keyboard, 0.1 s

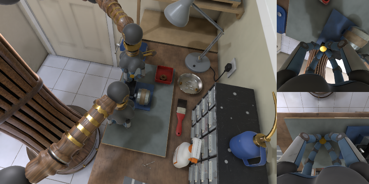R -52 806 292, 0 100 0, 84 0 55, 24, tips 0 -21 179, 22 0 179, 0 22 179, -22 0 179. L -7 741 518, 0 100 0, 88 0 -48, 23, tips 0 23 178, 21 -7 178, -7 -19 177, -21 4 179. Camera 876, 3 87 49, 100 -4 0

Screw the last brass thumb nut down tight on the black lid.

R> x17 index -2 0 0 middle 0 -1 0 ring -2 0 0 L> z13 thumb 0 1 0 index 1 3 0 middle 3 -1 1 ring -2 -3 0
